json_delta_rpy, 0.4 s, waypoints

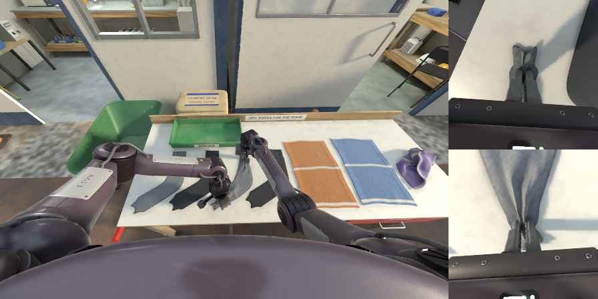R 600 -115 836, 15 1 -99, -1 100 1, 7. L 344 19 834, 1 0 -100, 84 54 0, 4. Base. Head 0 54. Camera 127 0 1572, 58 0 -81, 0 -100 0

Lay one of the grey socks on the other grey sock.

{"right": {"position": {"x": 0.5, "y": -0.1, "z": -1.1}, "rotation": {"roll": -0.1, "pitch": 0.1, "yaw": 0.0}}, "left": {"position": {"x": 0.0, "y": 1.0, "z": -1.5}, "rotation": {"roll": 0.0, "pitch": 0.1, "yaw": 0.0}, "grip": 0.05}, "base": {"forward": 0.0, "left": 0.1, "turn_left": 0.0}}
